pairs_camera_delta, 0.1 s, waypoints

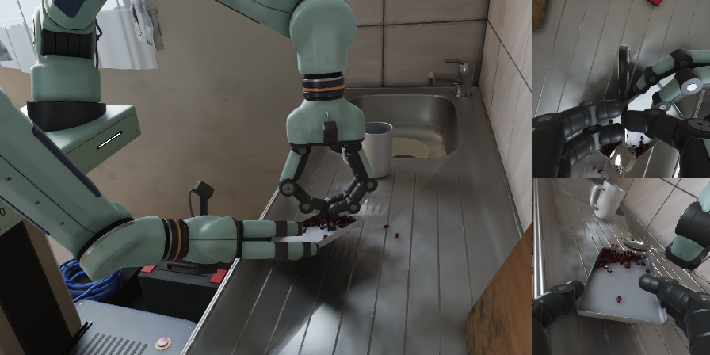R 25 100 715, 83 7 56, 56 -11 -82, 86, tips 0 -60 177, 15 31 176, -15 65 178. L 98 53 673, 9 95 30, -100 9 1, 0, tips 0 12 159, 15 -7 160, -15 -7 160. Camera 469, -11 -88 -47

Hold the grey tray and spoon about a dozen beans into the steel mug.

R: position x=+0 y=+0 z=+0 rotation rx=+3.4 ry=-1.7 rz=+2.0 grip=-15 thumb thumb_x=+0 thumb_y=+24 thumb_z=-2 index index_x=+0 index_y=+0 index_z=+0 middle middle_x=+0 middle_y=-37 middle_z=-2 | L: position x=+14 y=-12 z=-10 rotation rx=-6.6 ry=-5.9 rz=-0.7 grip=+1 thumb thumb_x=+0 thumb_y=-3 thumb_z=-1 index index_x=+0 index_y=+3 index_z=-2 middle middle_x=+0 middle_y=+3 middle_z=-2
